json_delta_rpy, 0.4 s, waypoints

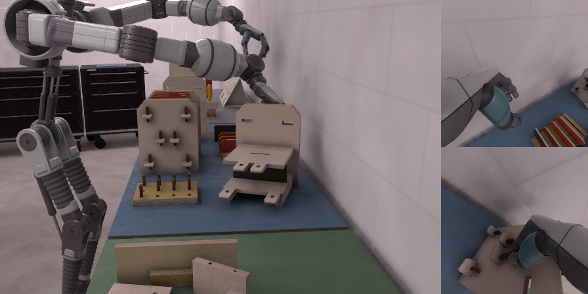R 899 -247 192, -22 -51 -83, 96 -27 -9, 0, tips 22 46 153, 24 70 155, 9 56 78. L 812 356 416, -1 -47 -88, -100 2 -1, 42, tips 21 -27 153, 34 -89 154, 9 -89 154. Base. Camera 960 -1846 565, -14 95 -26, 99 14 -1

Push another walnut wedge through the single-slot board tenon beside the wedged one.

{"right": {"position": {"x": -12.4, "y": 2.3, "z": 0.0}, "rotation": {"roll": -2.1, "pitch": -11.7, "yaw": 0.3}, "thumb": {"thumb_x": 4.4, "thumb_y": 18.7, "thumb_z": -6.8}, "index": {"index_x": 3.1, "index_y": -18.1, "index_z": -7.0}, "middle": {"middle_x": 0.0, "middle_y": 0.0, "middle_z": -0.1}}, "left": {"position": {"x": 0.3, "y": -0.4, "z": 0.4}, "thumb": {"thumb_x": 0.2, "thumb_y": -0.1, "thumb_z": 0.0}, "index": {"index_x": 0.0, "index_y": -0.1, "index_z": 0.0}, "middle": {"middle_x": 0.2, "middle_y": 0.2, "middle_z": 0.7}}, "base": {"forward": 0.0, "left": 0.1, "turn_left": 0.0}}
